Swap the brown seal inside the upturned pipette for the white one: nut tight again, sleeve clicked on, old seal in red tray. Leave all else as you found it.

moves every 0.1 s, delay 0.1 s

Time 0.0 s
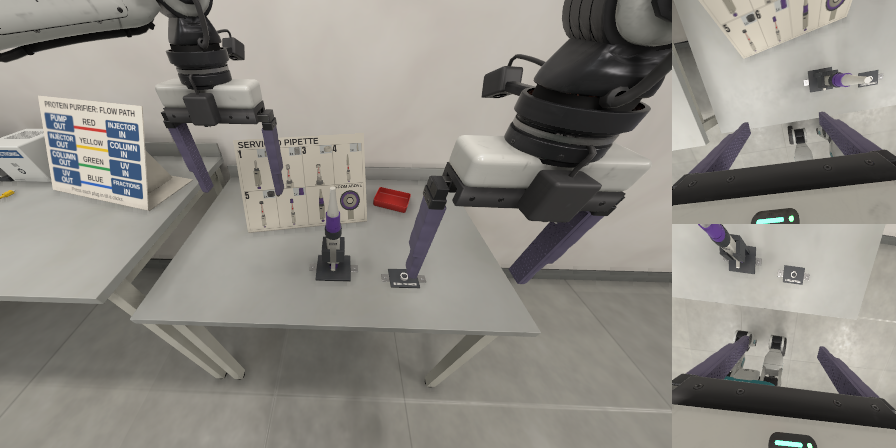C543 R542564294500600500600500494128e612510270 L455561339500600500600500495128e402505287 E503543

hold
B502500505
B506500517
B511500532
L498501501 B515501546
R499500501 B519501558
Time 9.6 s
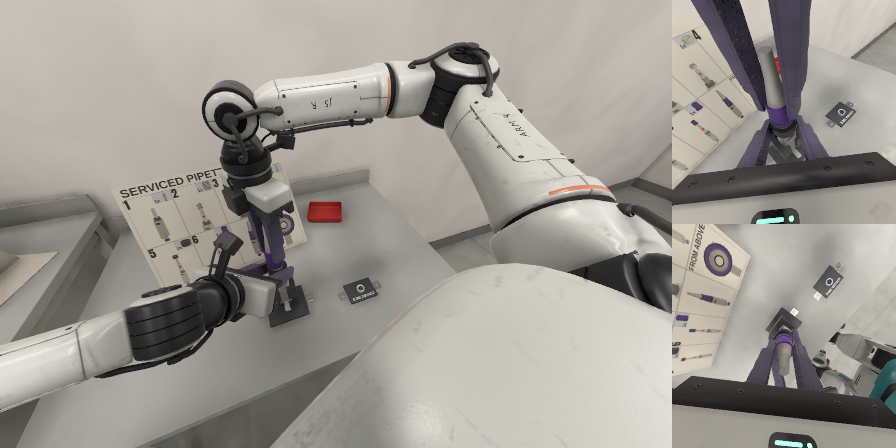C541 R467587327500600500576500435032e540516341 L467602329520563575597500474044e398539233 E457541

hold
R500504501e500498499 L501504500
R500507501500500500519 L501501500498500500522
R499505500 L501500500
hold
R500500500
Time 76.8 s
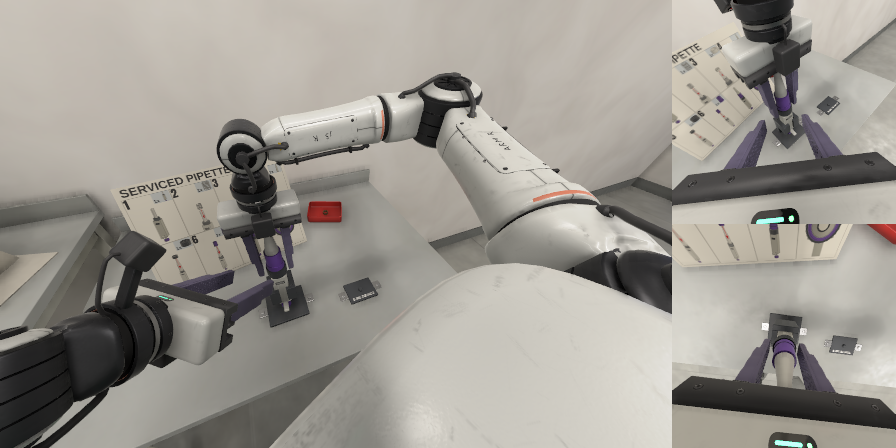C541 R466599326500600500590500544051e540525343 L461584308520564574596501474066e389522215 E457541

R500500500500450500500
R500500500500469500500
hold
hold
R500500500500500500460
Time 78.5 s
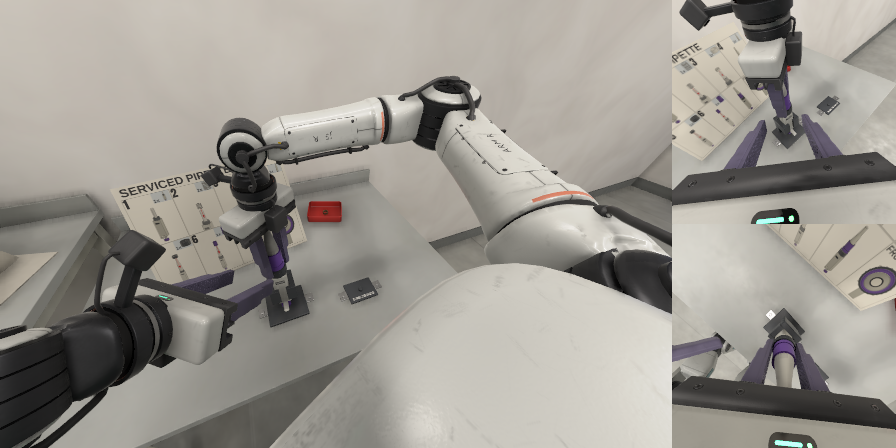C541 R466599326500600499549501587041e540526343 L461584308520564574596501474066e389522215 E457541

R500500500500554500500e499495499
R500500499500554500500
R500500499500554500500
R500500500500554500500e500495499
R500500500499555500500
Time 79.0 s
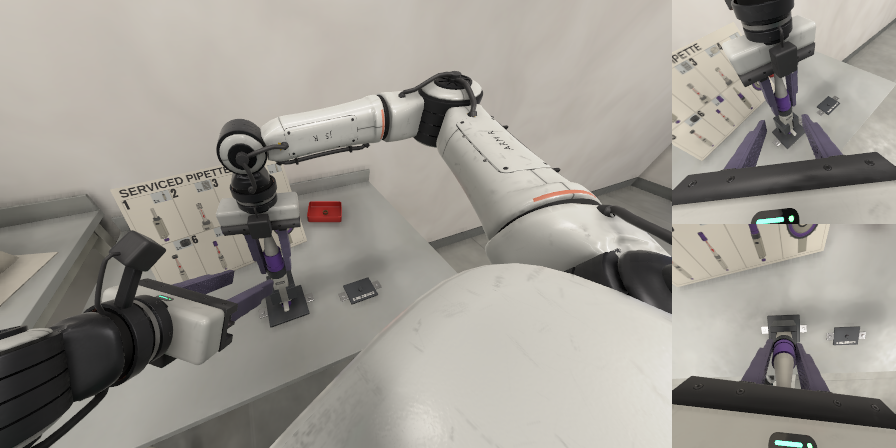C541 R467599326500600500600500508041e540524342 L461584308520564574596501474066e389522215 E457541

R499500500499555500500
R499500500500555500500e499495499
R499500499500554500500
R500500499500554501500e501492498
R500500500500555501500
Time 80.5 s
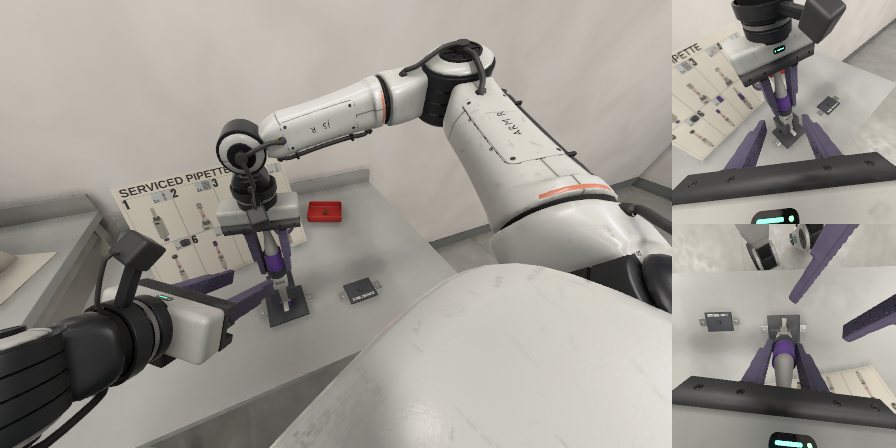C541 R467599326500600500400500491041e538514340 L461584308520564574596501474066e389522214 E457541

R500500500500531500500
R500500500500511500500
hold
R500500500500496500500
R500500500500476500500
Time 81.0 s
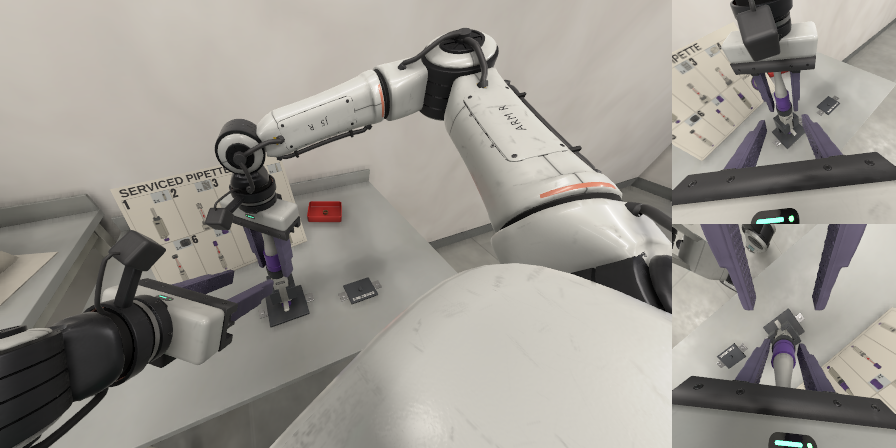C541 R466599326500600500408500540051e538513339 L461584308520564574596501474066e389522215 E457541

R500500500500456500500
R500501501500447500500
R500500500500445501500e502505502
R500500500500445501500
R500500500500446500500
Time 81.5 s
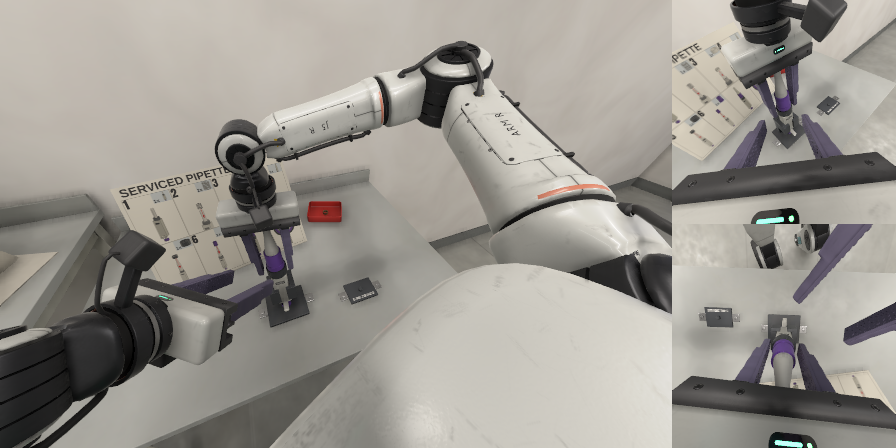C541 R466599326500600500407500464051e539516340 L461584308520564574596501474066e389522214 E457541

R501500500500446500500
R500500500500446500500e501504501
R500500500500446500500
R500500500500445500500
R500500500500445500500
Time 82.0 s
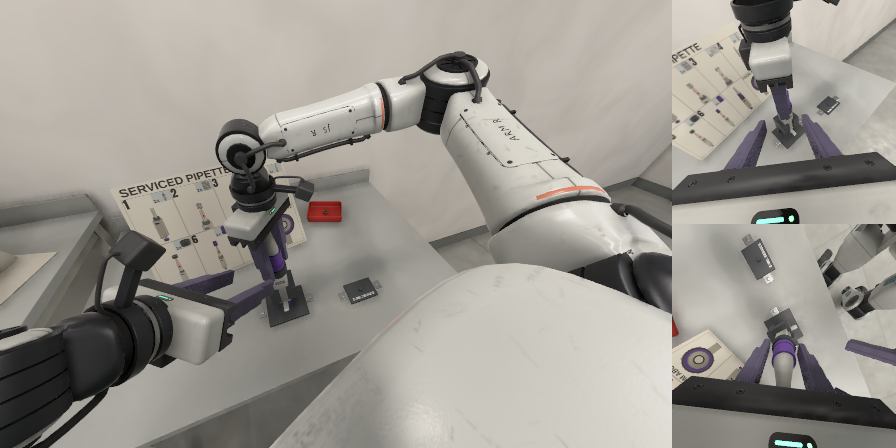C541 R466599326500600500483500401051e539519341 L461584308520564574596501474066e389522215 E457541

R500500500500446500500e500503501
R500500500500446500500
R500500500500446500500
R500500500500446500500
R500500500500446500500e500502500
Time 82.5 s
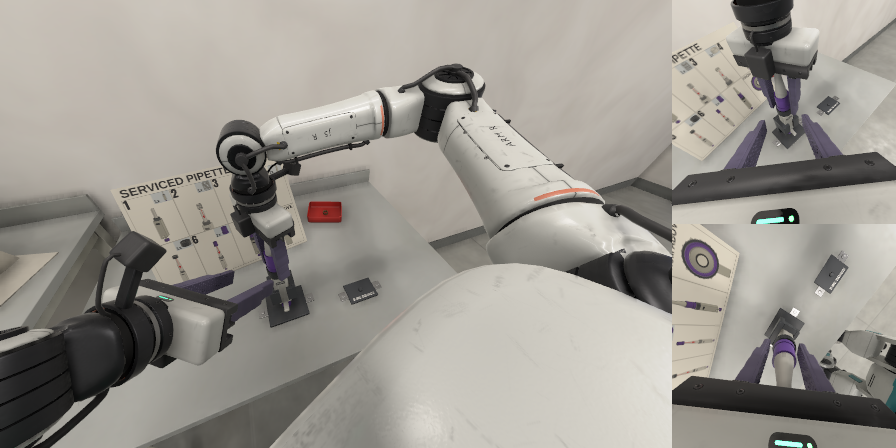C541 R466599326500600500577500436051e539522342 L461584308520564574596501474066e389523215 E457541

R500500500500445500500
R500499500500445500500
R500500500500446500500
R500500500500446500500e500504501
R500500500500446499500
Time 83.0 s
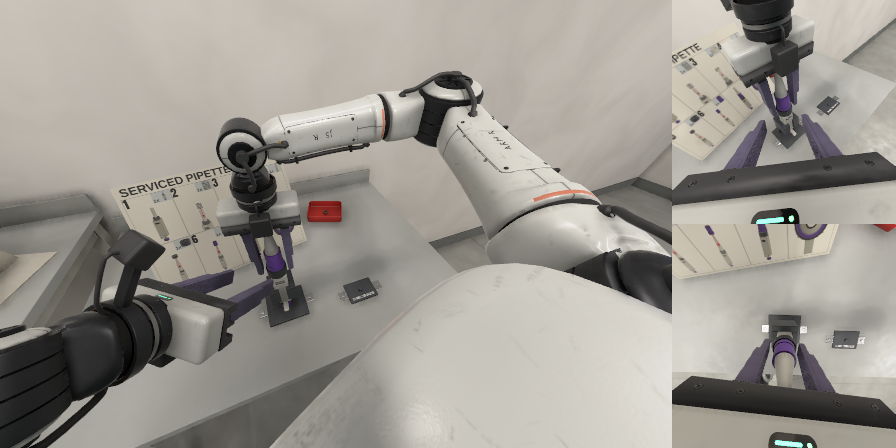C541 R466599326500600500594500535051e540525343 L461584308520564574596501474066e389522214 E457541

R500500500500449500500
R500501500500468500500
hold
hold
R500499500500500500460
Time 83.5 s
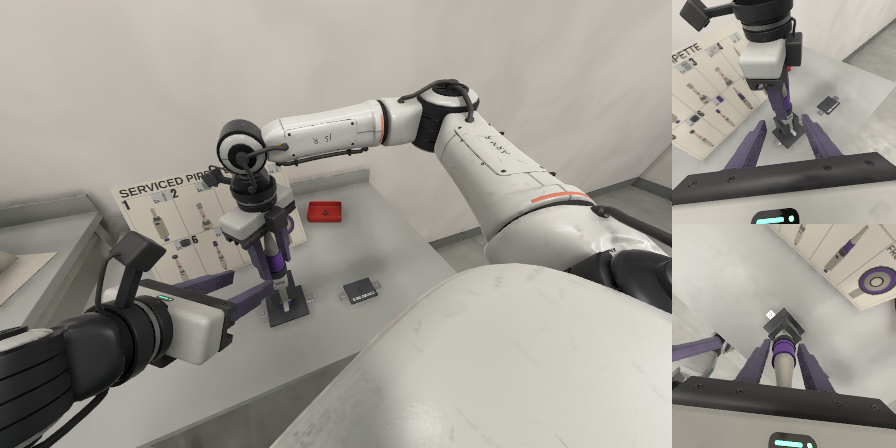C541 R466599326500600500549500587051e540527343 L461584308520564574596501474066e389522215 E457541

R500500500500500500460
R500500500500501500460
hold
R500500500500500500460
hold
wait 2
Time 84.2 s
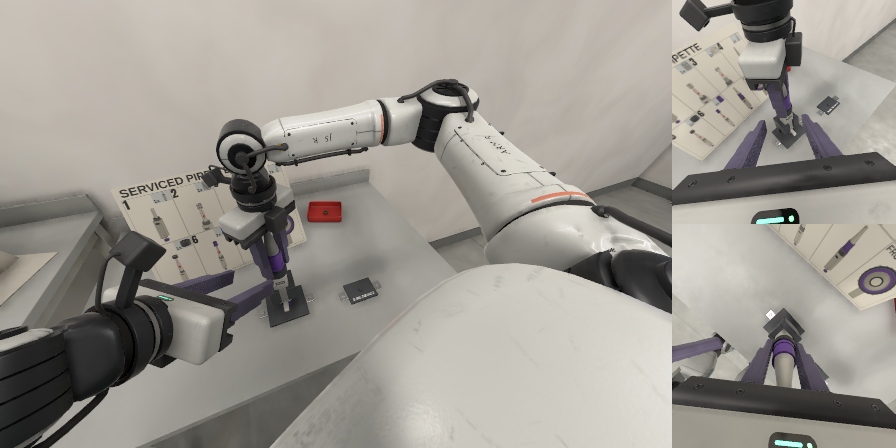C541 R466599326500600500550500587041e540527343 L461584308520564574596501474066e389522215 E457541

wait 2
R500500500500523500500e500495499
R500500500500546500500
R500500500500554500500
R500500500500554500500e499495499
R500500500500554500500
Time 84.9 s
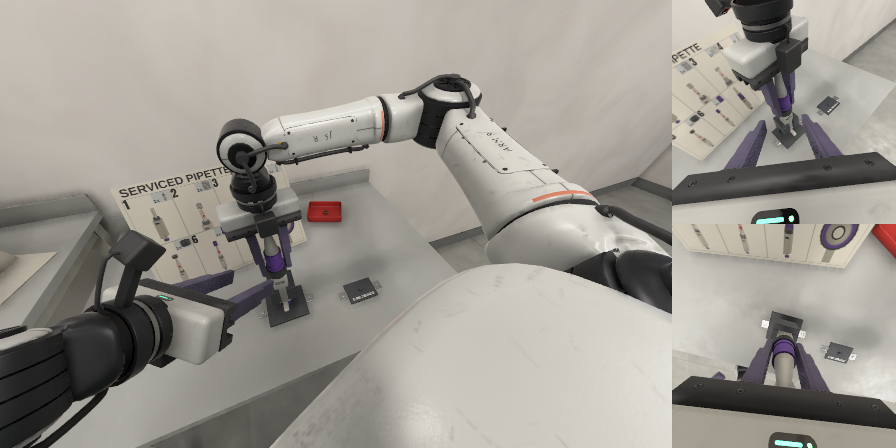C541 R466599326500600500592500538041e540525343 L461584308520564574596501474066e389522215 E457541

R500500500500555500500
R500500500500555500500e499496499
R499500500500554500500
R499500500500554500500
R500500500500555500500e499492498
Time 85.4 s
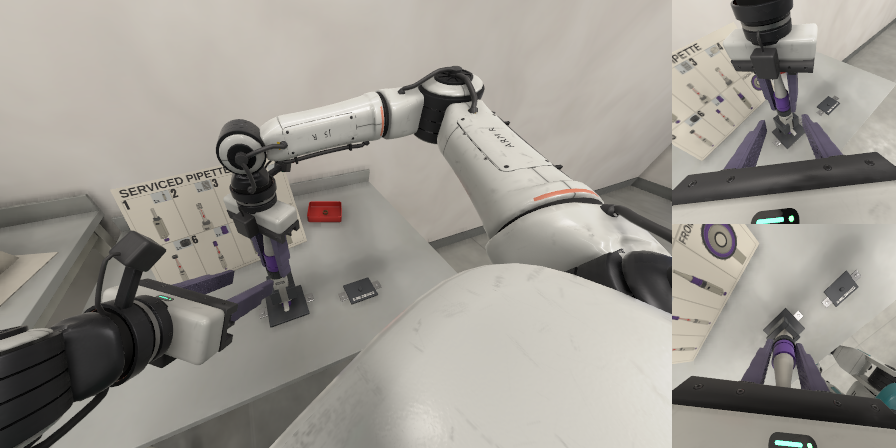C541 R466599326500600500580500440041e539523342 L461584308520564574596501474066e389522215 E457541

R500500500500555500500
R500500500500554500500
R499500500500554500500
R499500500500555500500
R500500500500555501500e500493498
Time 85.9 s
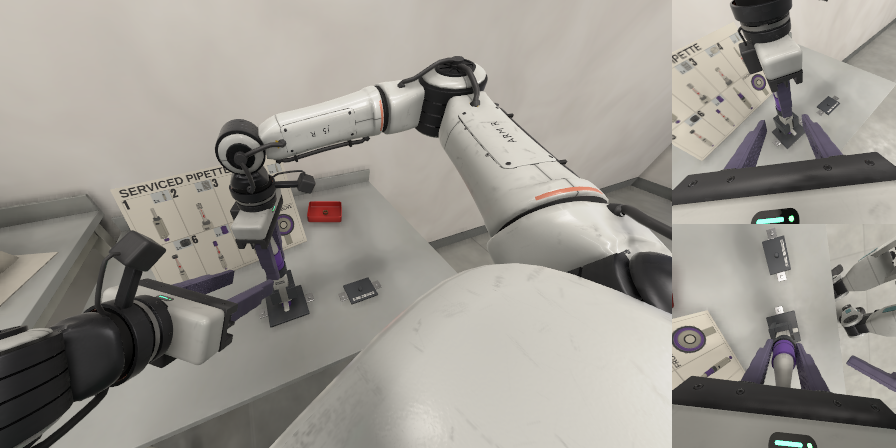C541 R466599326501600500487500401041e539520341 L461584308520564574596501474066e389522215 E457541

R500500500501554501500
R499500500500554500500
R499500500500555500500
R499500500500555500500e499491497
R500500500500554500500
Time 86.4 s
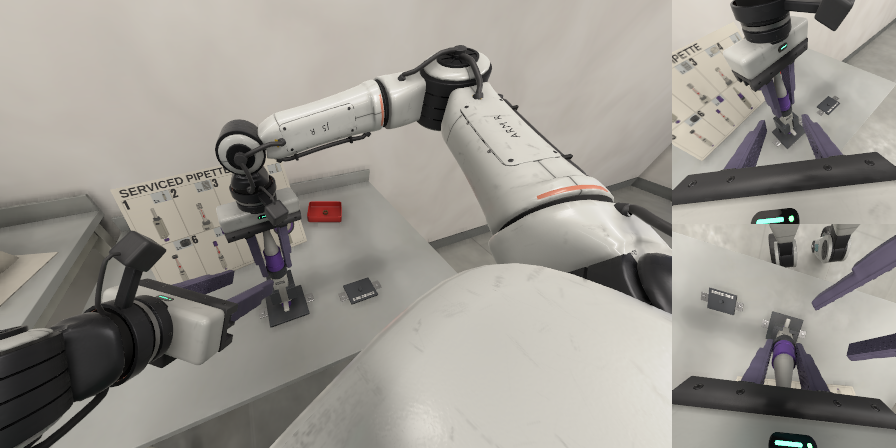C541 R467599326501600500408500461041e538517341 L461584308520564574596501474066e389522215 E457541

R500500500501554500500
R500500500501551500500
R500500500500532500500
R499500500500512500500
R500500501500505500500
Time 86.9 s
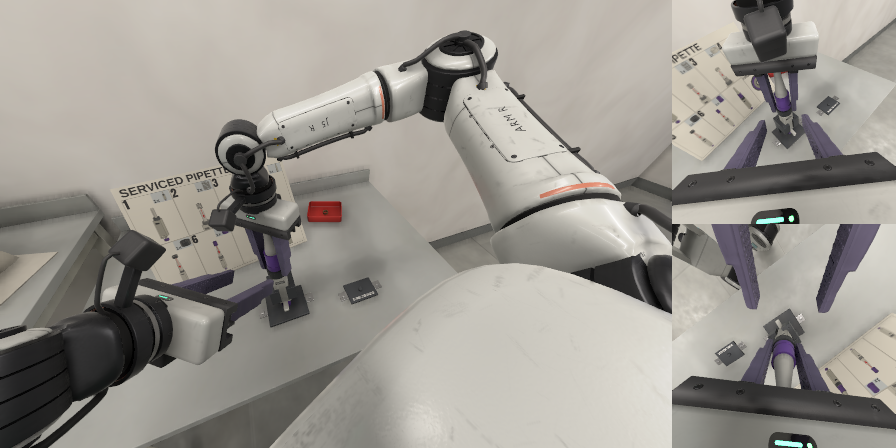C541 R467599326500600500407500536041e538513339 L461584308520564574596501474066e389522215 E457541

hold
R500500501500506500500
R500500501500524500500
R500500500500541500500
R499500500500531500500e498493497
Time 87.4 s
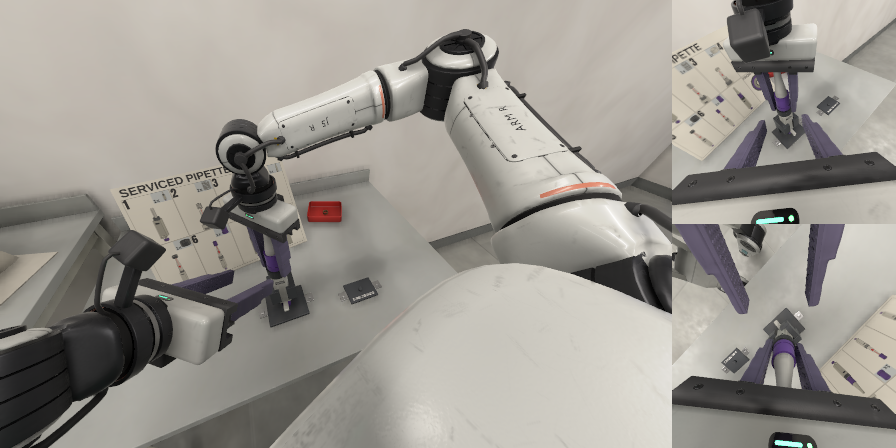C541 R467599326500600500418500557041e538513339 L461584308520564574596501474066e389522215 E457541

R499500500500513500500
hold
hold
R500500500500502500510
R500500500500502500507
hold
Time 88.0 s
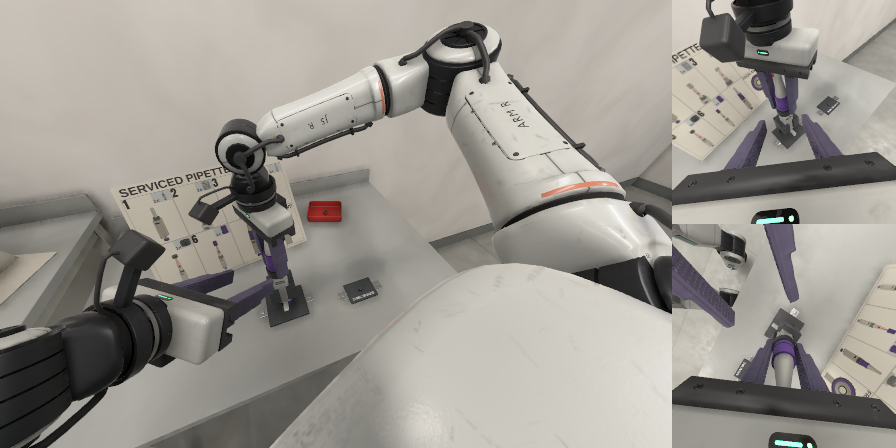C541 R466599326500600500429500570040e538511339 L461584308520564574596501474066e389522214 E457541

hold
R500499500500501500495
R500493500
R500487500
R501486501
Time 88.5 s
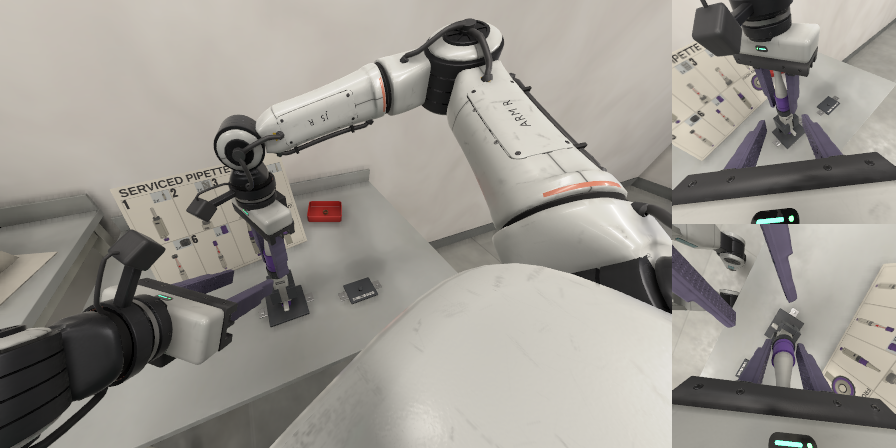C541 R466597326500600500430500571046e538511338 L461584308520564574596501474066e389522214 E457541

R501487500
hold
R500498500
hold
R500500500500500500460
R500500500500500500460
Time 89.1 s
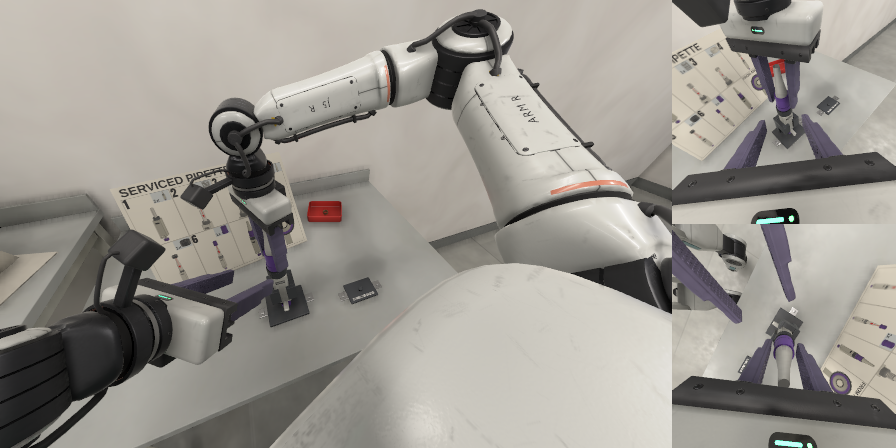C541 R467592326500600500430500571046e539509338 L461584308520564574596501474066e389522214 E457541

R500500500500500500460
hold
R499500500500500500490
R499500500500500500490
R500500500500500500490
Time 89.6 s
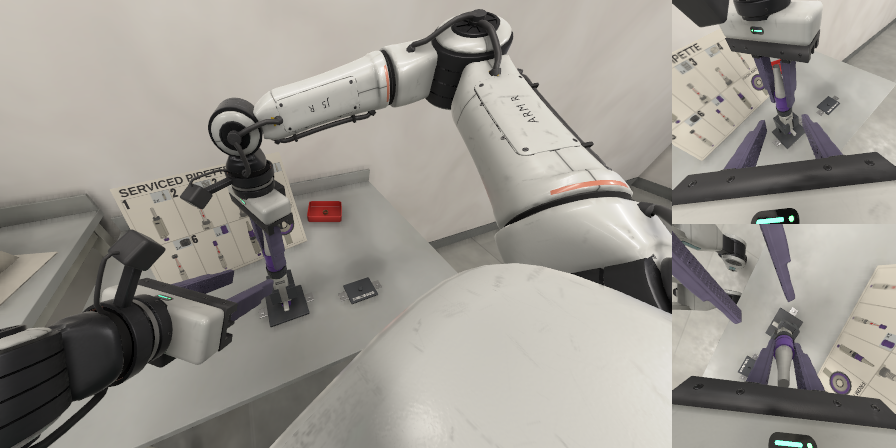C541 R467592326500600500430500571032e539509338 L461584308520564574596501474066e389522215 E457541

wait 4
R500503500
R500505500
R500508500
R500510500
R500513500
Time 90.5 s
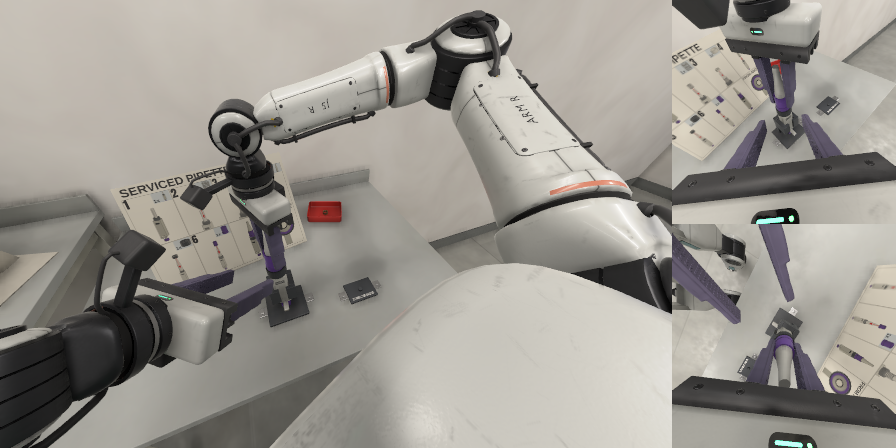C541 R466593327500600500430500571032e539509338 L461584308520564574596501474066e389522215 E457541

R501515500
hold
hold
R500510500
R500505500
R500501500
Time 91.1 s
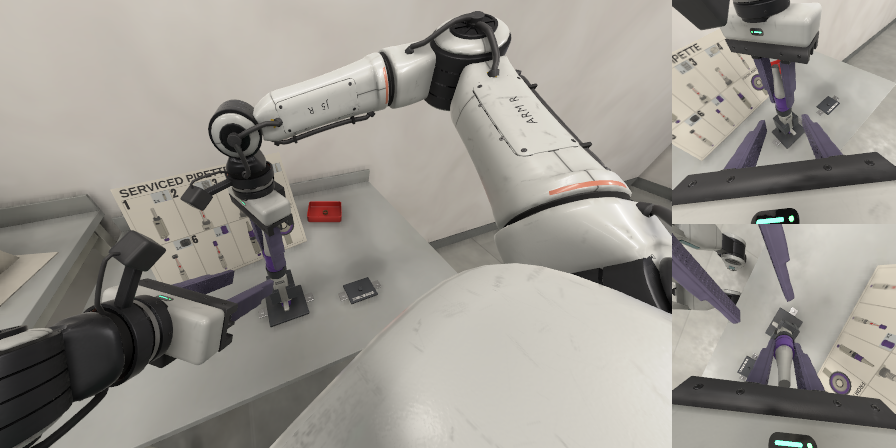C541 R466593327500600500430500571032e539509338 L461584308520564574596501474066e389522215 E457541

R500497500
R500496499
hold
R500499500
hold
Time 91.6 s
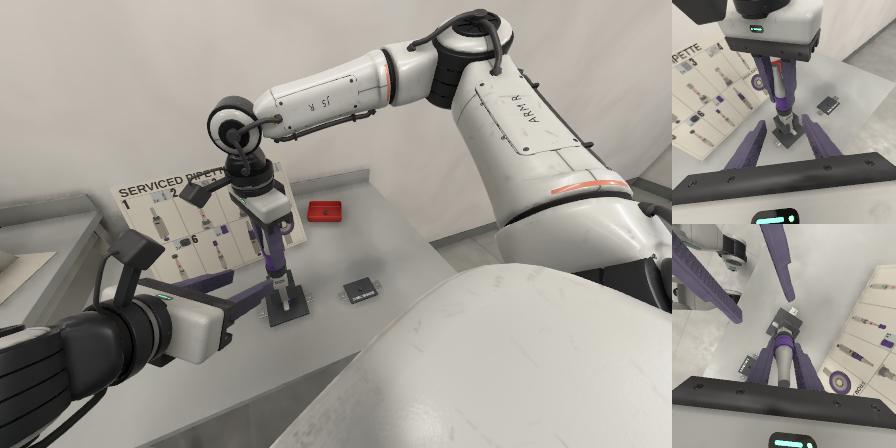C541 R467592326500600500430500571032e539509338 L461584308520564574596501474066e389522214 E457541

hold
R500501500
R500503500500500500523
hold
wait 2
R500499500 L499500500
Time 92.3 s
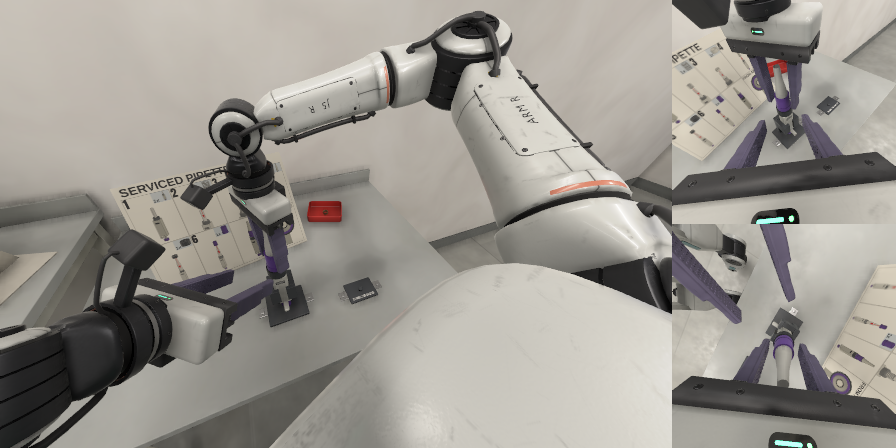C541 R467593326500600500430500571055e539509338 L461584308520564574596501474066e389522214 E457541

R500491500 L493498499
R500481500 L486495498
R500469500 L480492496
R500460500 L476490496
R500456500 L479491497
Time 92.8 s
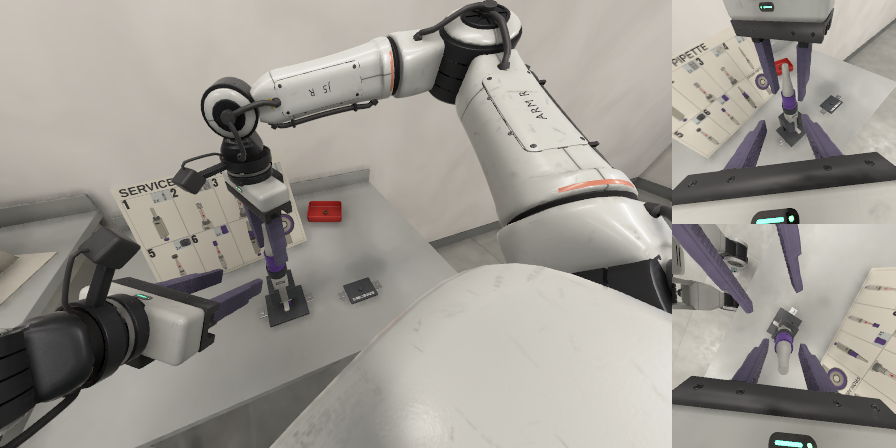C541 R467584326500600500430500571055e540506337 L456582307520564574597501474066e388520209 E457541

R500456499e501482491 L485494498
R500457500e500482490 L493497499
R500460500 L498499499
R500470500
R500480500
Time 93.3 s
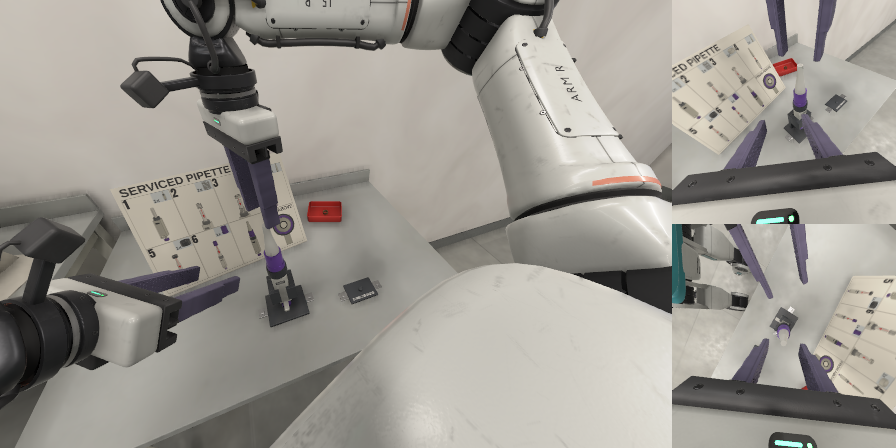C541 R467560326500600500430500571055e542498332 L449579306520564574596500474066e386518202 E457541

R500490500
R500497500
hold
hold
hold
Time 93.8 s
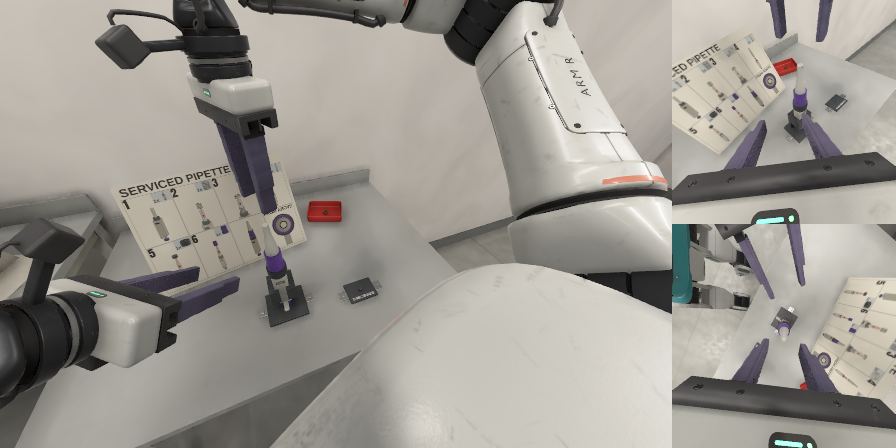C541 R467555326500600500430500571055e541496331 L449579305520564574597501474066e386518202 E457541

hold
hold
hold
hold
hold
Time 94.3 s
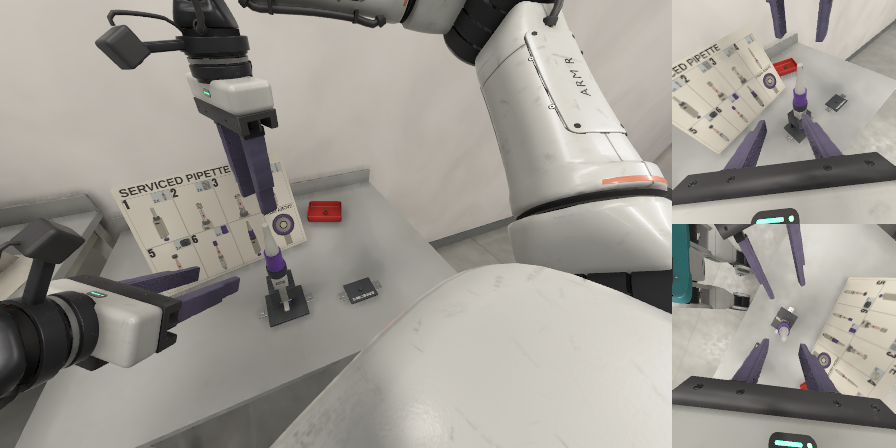C541 R467555326500600500430500571055e541496331 L449579305520564574597501474066e386518202 E457541

done
